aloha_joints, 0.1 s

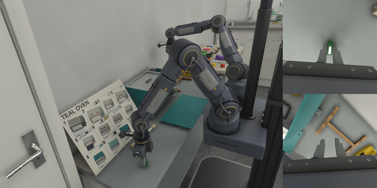R joints 17 32 26 73 -34 81 -32, 536 -287 184, 0 0 -100, 68 -73 0, 26. L joints 31 25 -20 105 -9 37 -31, 322 502 -7, 0 0 -100, 19 -98 0, 14. Torso joints 442. Base. Camera -62 1040 667, 50 -74 -45, -85 -52 -9
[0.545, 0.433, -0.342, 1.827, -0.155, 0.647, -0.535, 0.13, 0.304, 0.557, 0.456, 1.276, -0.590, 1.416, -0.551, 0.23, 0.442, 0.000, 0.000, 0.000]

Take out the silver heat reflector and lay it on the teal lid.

[0.545, 0.434, -0.342, 1.826, -0.155, 0.647, -0.535, 0.00, 0.203, 0.581, 0.489, 1.250, -0.606, 1.470, -0.594, 0.23, 0.442, 0.000, 0.000, 0.000]
